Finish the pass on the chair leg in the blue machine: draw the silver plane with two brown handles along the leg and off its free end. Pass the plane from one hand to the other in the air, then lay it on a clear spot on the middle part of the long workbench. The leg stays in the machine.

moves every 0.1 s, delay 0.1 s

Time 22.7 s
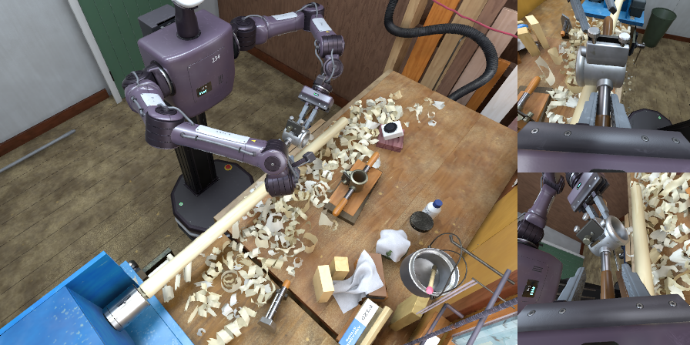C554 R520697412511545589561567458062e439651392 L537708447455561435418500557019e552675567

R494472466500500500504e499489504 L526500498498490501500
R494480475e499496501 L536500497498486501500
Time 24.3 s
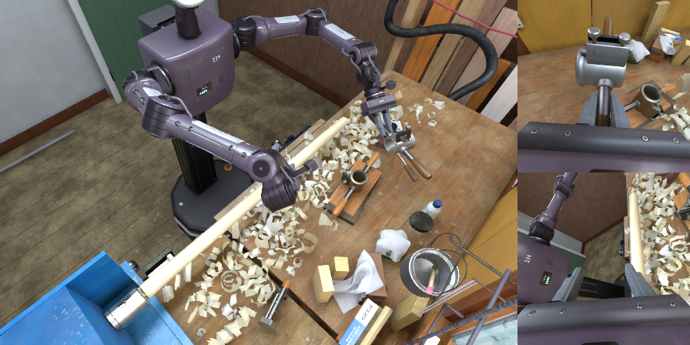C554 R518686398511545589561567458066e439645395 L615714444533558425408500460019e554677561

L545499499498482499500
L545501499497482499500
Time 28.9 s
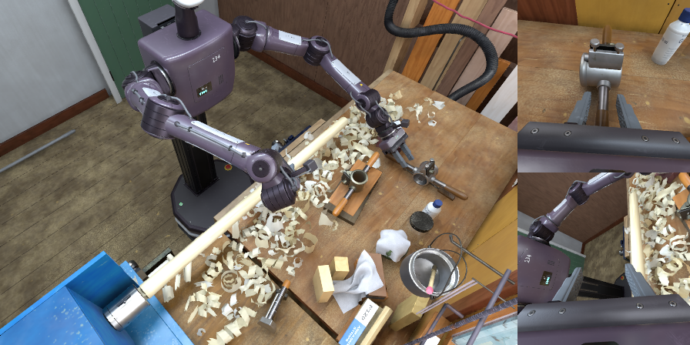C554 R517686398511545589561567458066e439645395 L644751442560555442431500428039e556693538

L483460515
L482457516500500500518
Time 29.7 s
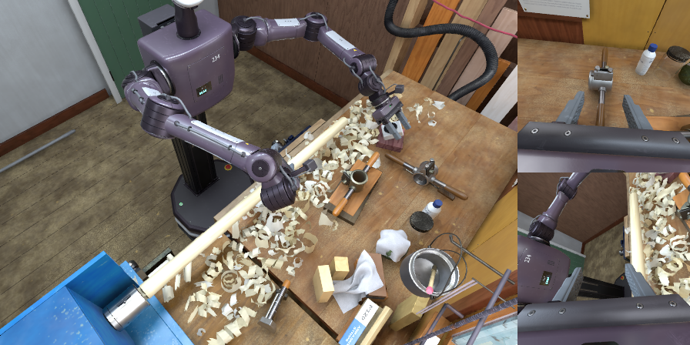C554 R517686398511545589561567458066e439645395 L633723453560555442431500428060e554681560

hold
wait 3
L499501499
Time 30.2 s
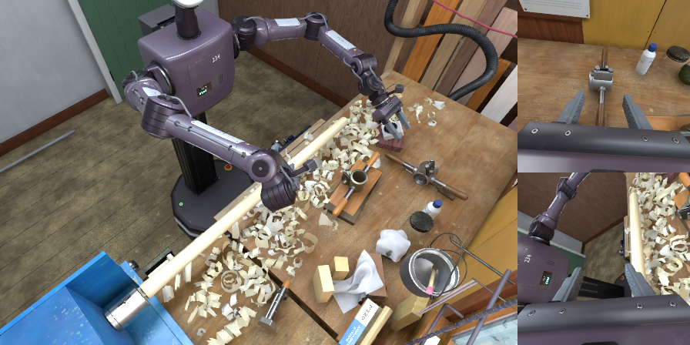C554 R517686398511545589561567458066e439645395 L633723453560555442431500428060e554681560

hold
hold
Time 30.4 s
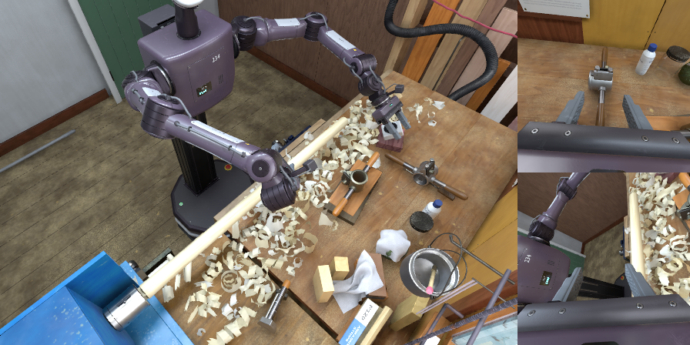C554 R517686398511545589561567458066e439645395 L633723453560555442431500428060e554681560

hold
hold
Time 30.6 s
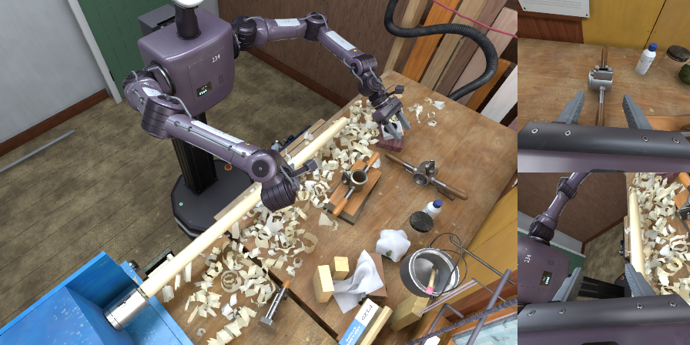C554 R517686398511545589561567458066e439645395 L633724453560555442431500428060e554681560

hold
hold
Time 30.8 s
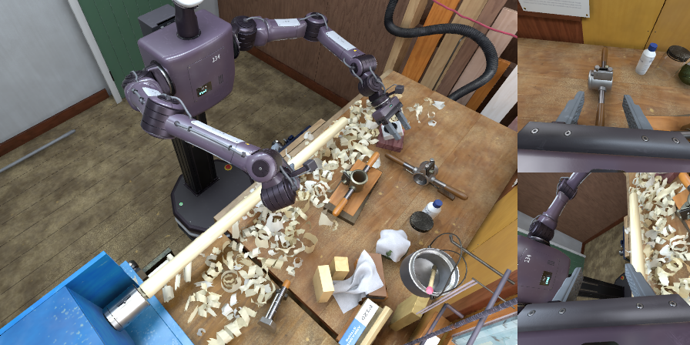C554 R517686398511545589561567458066e439645395 L633724453560555442431500428060e554681560

hold
hold
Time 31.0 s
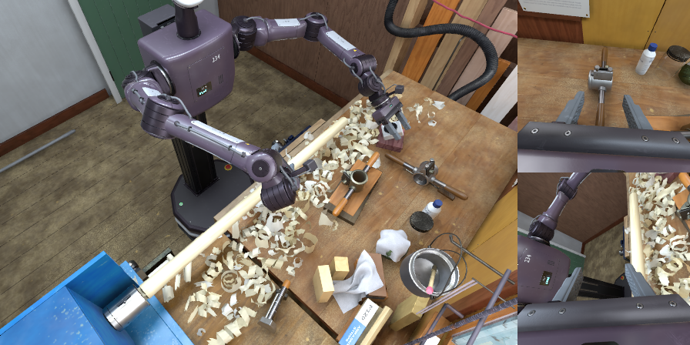C554 R517686398511545589561567458066e439645395 L633724453560555442431500428060e554681560

hold
L499499500
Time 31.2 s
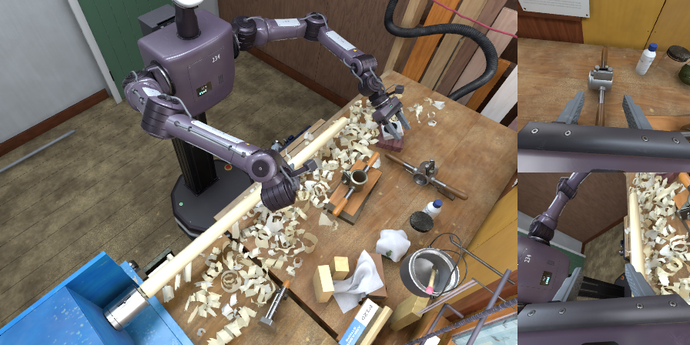C554 R517686398511545589561567458066e439645395 L633724453560555442431500428060e554681560

hold
hold
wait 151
done
